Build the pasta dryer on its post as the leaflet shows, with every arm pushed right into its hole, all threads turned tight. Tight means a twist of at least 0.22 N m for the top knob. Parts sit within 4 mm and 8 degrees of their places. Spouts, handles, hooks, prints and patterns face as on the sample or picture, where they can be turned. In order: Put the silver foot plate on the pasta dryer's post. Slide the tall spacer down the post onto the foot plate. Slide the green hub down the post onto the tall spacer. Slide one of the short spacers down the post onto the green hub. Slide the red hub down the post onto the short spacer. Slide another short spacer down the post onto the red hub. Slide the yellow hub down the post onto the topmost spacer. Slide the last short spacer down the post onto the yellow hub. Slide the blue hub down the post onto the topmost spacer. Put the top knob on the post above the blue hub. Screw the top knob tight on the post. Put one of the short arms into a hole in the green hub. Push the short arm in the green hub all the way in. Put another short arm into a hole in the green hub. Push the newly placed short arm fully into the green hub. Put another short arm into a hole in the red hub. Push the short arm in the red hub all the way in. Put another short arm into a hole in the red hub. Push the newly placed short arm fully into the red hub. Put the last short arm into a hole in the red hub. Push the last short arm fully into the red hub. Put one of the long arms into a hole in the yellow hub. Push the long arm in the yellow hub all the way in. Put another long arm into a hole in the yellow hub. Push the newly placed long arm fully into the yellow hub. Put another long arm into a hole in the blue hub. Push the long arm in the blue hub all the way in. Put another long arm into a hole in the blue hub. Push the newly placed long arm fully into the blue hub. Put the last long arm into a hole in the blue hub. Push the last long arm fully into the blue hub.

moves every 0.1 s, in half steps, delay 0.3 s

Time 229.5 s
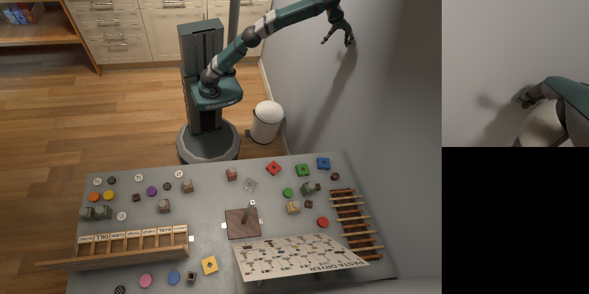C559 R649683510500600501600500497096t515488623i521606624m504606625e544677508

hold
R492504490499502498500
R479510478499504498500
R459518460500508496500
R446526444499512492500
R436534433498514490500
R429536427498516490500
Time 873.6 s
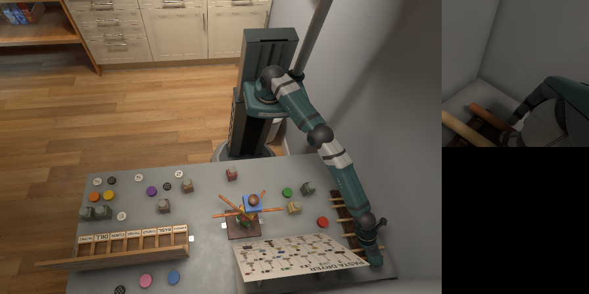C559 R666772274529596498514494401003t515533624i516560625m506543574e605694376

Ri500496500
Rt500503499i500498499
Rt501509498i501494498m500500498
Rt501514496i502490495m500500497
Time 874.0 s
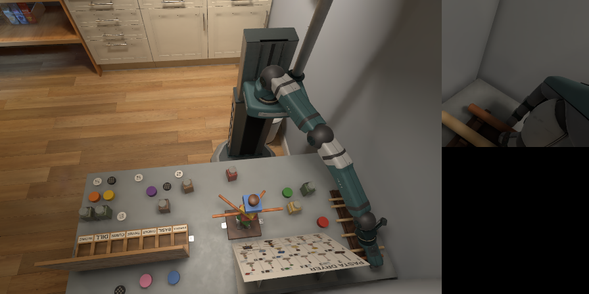C559 R666772274529596498514494401003t515532624i516557625m506543574e605694376

Ri502489495m500500497
Ri502489496m500500497
Rm500500497
Rm500500497
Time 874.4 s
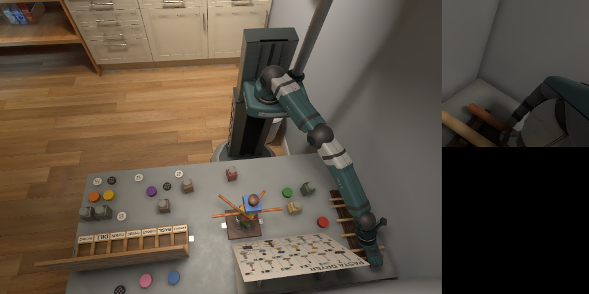C559 R666772274529596498514494401001t515534624i517555625m506544572e605694376

Rm500500497
Rt500506498i500494498m500500499
Rt500501500i499500500m500500502
Rt500498500i500502500m500500502
Rt500497500i500503500
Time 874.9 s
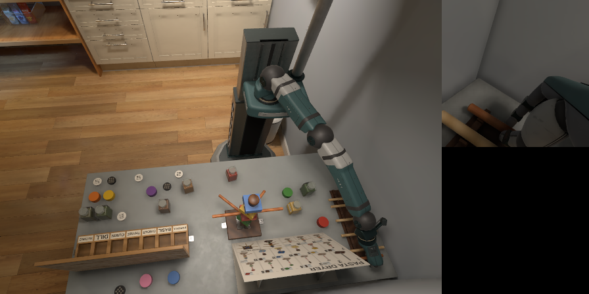C559 R666772274529596498514494401000t515534624i517555625m506544568e605694376

Rt500498500
Ri500501500
R500502500t500501500i500503500m500500502
Rt500501500i499503500
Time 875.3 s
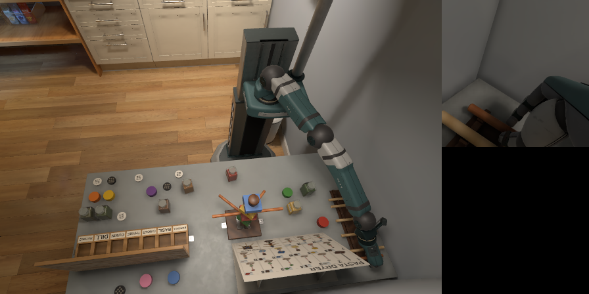C559 R666772274529596498514494401004t515532624i517557625m506544569e605694376

R500502500i499504500m500499503
Rm500500502
Rm500500502
hold
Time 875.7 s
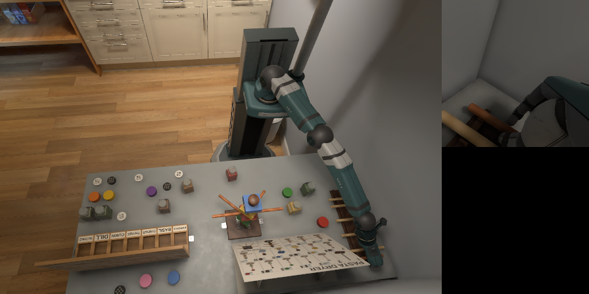C559 R666772274529596498514494401005t515531624i517560625m506544571e605695376

Rm500500501
Rt500505500i500497500m500500501
hold
Rt500502500i500497500
Rt500499500i500496501
hold
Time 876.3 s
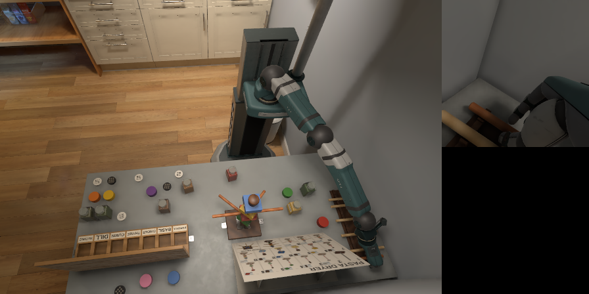C559 R666772274529596498514494401005t515532624i516562625m506543574e605695377

Rt500499500i500495500
Ri501493499
Rt500507498i501494498m500500499
Rt501513496i502491496m500500497
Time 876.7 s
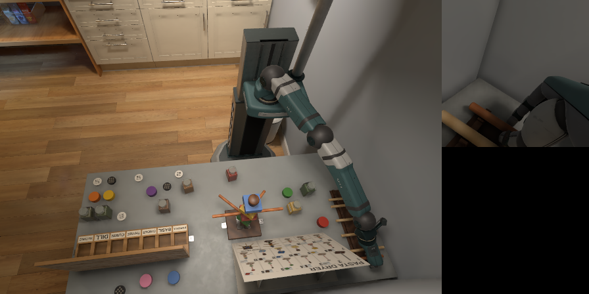C559 R666772274529596498514494401003t515532625i516558626m506544574e605695377

Rt501517495i502488495
Rt501515496m500500497
Ri502487495m500500497
Rt501513496m500500497
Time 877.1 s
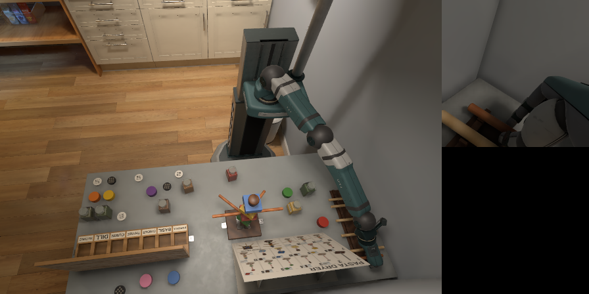C559 R666772274529596498514494401002t515533624i516555626m506544573e605695377

Rm500500497
hold
R500490500m500500497
R500474500
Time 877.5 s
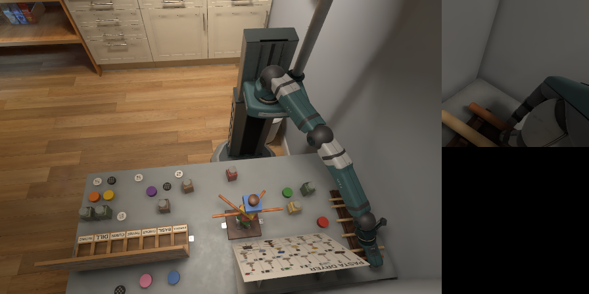C559 R666772274529596498514494401001t515534624i516556626m506544569e605695377

R499456509502500499500
R499448526t502513496m500500497
R497446548506500500500
R497448570508500499500
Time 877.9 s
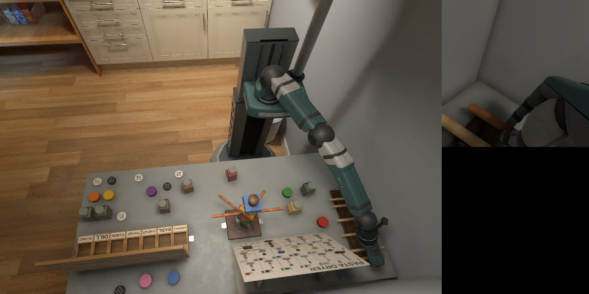C559 R666769274529596498514494401001t515534624i516556626m506544566e605692376

R496448585511500500500m500501499
R497448593511500500500
R495452594513500499500
R496460596513500499500
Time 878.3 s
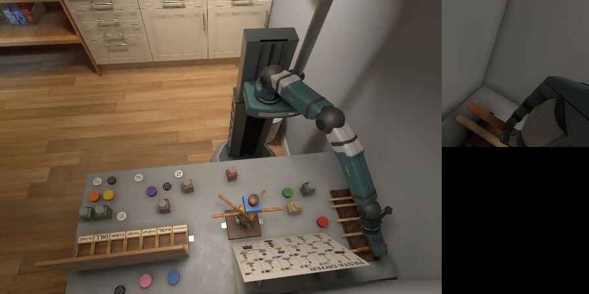C559 R665759285530595502513498401001t515534624i516556626m507544563e605671379

R494474601513500501500
R491490604513500501500
R488510603513500501500
R487528599513500501500
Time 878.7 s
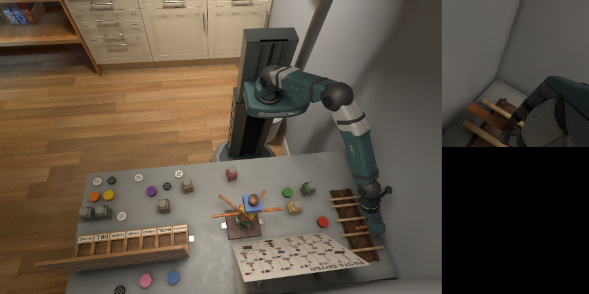C559 R664750304531595509513505401001t515534624i516556626m507545563e604649388

R485542594511500502500
R484550592511500502500
R484552586511500502500
R485550579510500503500
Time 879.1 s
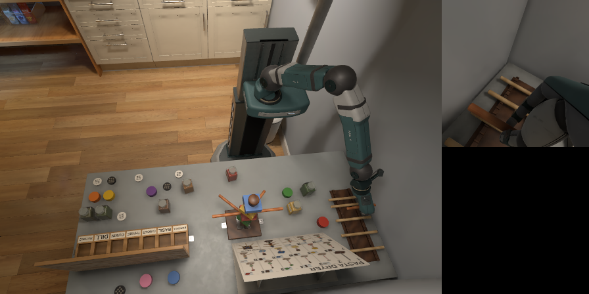C559 R661752325530594516512513402001t515534624i516556626m507545563e603638395

R488542564507500502500
R490530547507500502500
R496518527
R499508513
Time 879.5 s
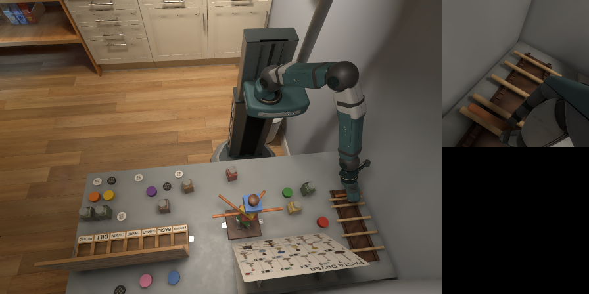C559 R657763342529593522512520403001t515534624i516556626m507545563e605636398

hold
hold
hold
R500510500499502496500
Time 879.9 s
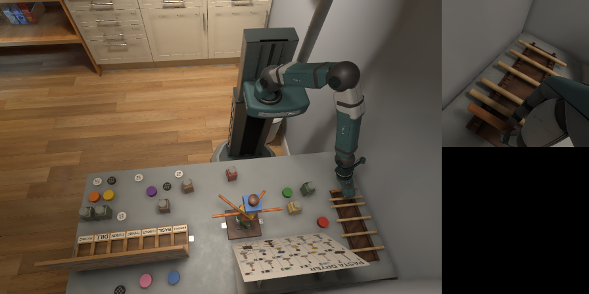C559 R656766347528593525512522403001t515534624i516556626m507545563e606637399

R498520501495504493500
R499524503495504493500
R499520503
R498516501499502498500
R498514501
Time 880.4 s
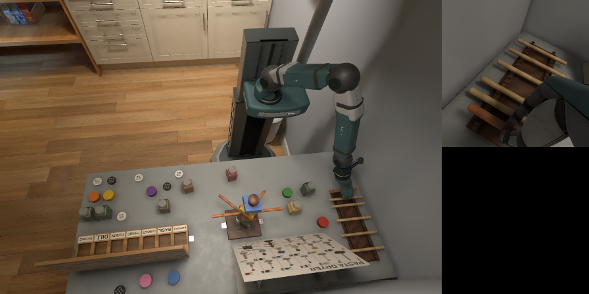C559 R656768347531592522511520403001t515534624i516556626m507545563e607638398

R500508500
R500504500
hold
hold
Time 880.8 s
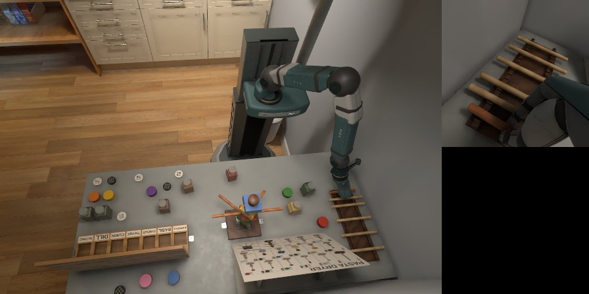C559 R656772348533592521510519402001t515534624i516556626m507545563e608641397

Rt502510497i502490497
Rt501503499i501497499
Rt500499500i500501500
Rt500497500i499503500
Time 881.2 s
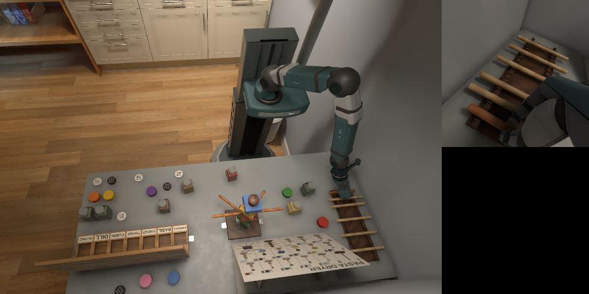C559 R656772348533592521510519402001t515534624i516556626m507545563e608641396

Rt500495500i499504500
Rt500496500
Rt500499500i499504500m500500502
Rt500501500m500498504
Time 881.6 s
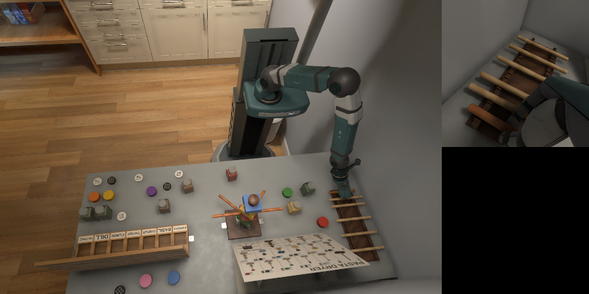C559 R656772348533592521510519402005t515532624i516558626m507545563e608641396

Rm500497505
Rt500501500m500500503
Rm500500502
Ri500502500m500500502
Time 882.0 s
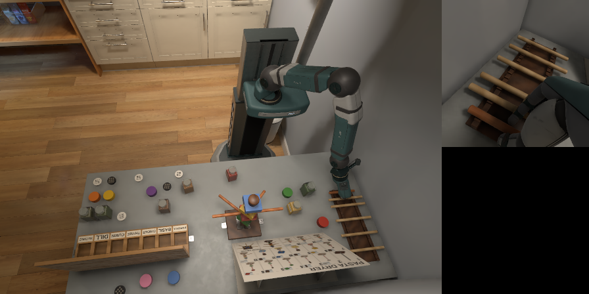C559 R656772348533592521510519402008t515530624i515561626m507544566e608641396

Ri500502499m500500502
Rm500500502
Rm500500502
R500498500i499503501m500500502
R497486497i499504501
